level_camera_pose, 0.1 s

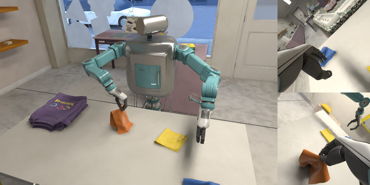R -136 669 1035, -8 100 3, 93 9 -36, 0, tips 15 47 122, 23 56 125, 4 56 125. L 267 650 732, 0 100 -1, 33 0 94, 39, tips 15 -20 124, 21 -74 125, 4 -75 126. Base. Camera 1618, -2 48 88, 100 4 0
R466667509492600503593509464000t500500500i500500500m500500500 L567663433500600499533500594039t500500500i500500500m500500500 B500500500

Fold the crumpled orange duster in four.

Rt505526486i497479490m500490496 L567663433500600500533500594040
